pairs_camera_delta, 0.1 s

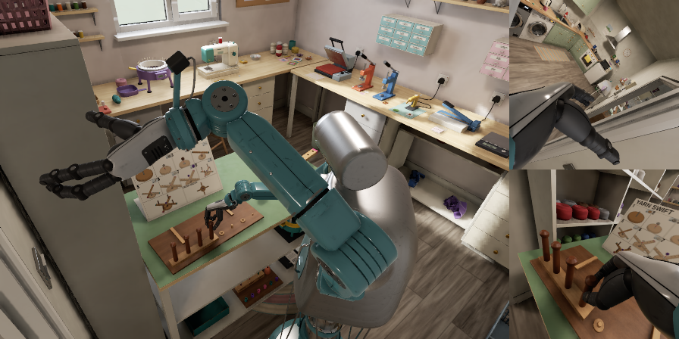R -185 244 1357, -21 95 24, -90 -28 32, 3, tips 15 33 124, 17 59 125, 6 43 71. L -255 -32 446, -98 -10 19, 19 -82 54, 96, tips 15 12 123, 21 -106 124, 4 -106 125. Base. Camera 1120, 3 -80 -60

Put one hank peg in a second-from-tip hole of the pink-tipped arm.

R: position x=+0 y=+0 z=+0 grip=-3 thumb thumb_x=+2 thumb_y=+14 thumb_z=-4 index index_x=+2 index_y=-13 index_z=-5 middle middle_x=+0 middle_y=+0 middle_z=-2 | base forward=+0 left=+0 turn_left=+0.0
